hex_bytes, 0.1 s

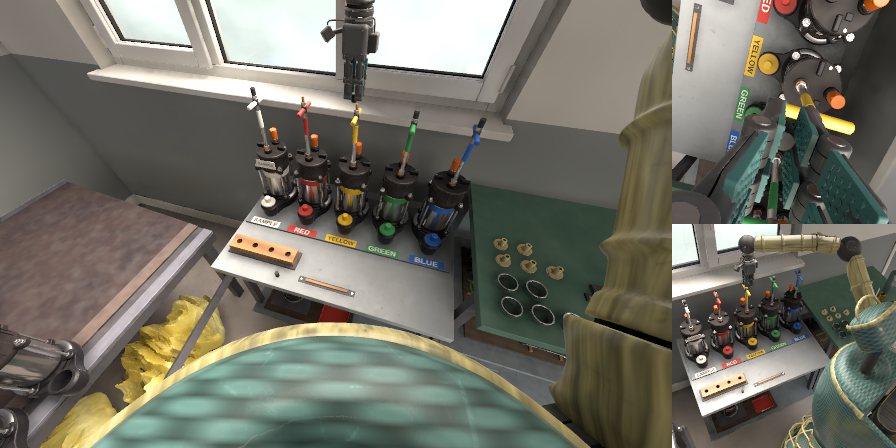R 50 272 693, -1 100 -1, 29 1 96, 10. Base. Camera 822, 0 77 64, 100 0 0

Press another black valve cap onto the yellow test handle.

80B867807800800800F0B800800800
